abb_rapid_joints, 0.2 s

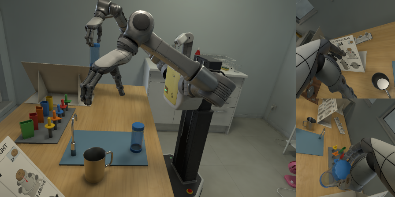R joints 118 57 -70 93 114 -73 18, 616 -53 427, 0 0 -100, 64 77 1, 48, tips 13 17 134, 26 82 135, 7 81 135, -11 47 60. L joints 85 93 -52 92 81 -91 44, 609 571 366, 0 0 -100, -91 -42 0, 104, tips 9 10 133, 25 -112 135, 6 -113 135, -11 -113 131. Torso joints 625. Base. Camera 656 1139 601, -29 -88 -39, -96 27 10
T_ROB_R: MoveAbsJ [118.3,57.3,-70.5,92.6,113.8,-72.9,18.2], vmax, fine, tool0;
T_ROB_R: g_MoveTo 48.3;
T_ROB_R: Set_thumb [13.1,17.1,134.1];
T_ROB_R: Set_index [26.0,81.7,135.5];
T_ROB_R: Set_middle [6.9,81.5,135.5];
T_ROB_R: Set_ring [-10.9,46.9,60.2];
T_ROB_L: MoveAbsJ [85.4,92.8,-52.4,92.2,80.9,-91.0,43.6], vmax, fine, tool0;
T_ROB_L: g_MoveTo 103.7;
T_ROB_L: Set_thumb [8.8,10.0,133.1];
T_ROB_L: Set_index [24.9,-112.4,134.8];
T_ROB_L: Set_middle [6.5,-112.6,135.3];
T_ROB_L: Set_ring [-11.3,-113.1,131.3];
Set_torso [624.8];
Set_base [0.0,0.0,0.0];

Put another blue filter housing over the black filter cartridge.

T_ROB_R: MoveAbsJ [116.6,61.7,-69.0,88.9,116.9,-76.7,9.9], vmax, fine, tool0;
T_ROB_R: g_MoveTo 33.8;
T_ROB_R: Set_thumb [14.1,36.0,131.1];
T_ROB_R: Set_index [24.8,72.2,133.6];
T_ROB_R: Set_middle [6.7,71.9,133.2];
T_ROB_R: Set_ring [-10.9,46.2,60.3];
Set_base [0.1,0.0,0.0];
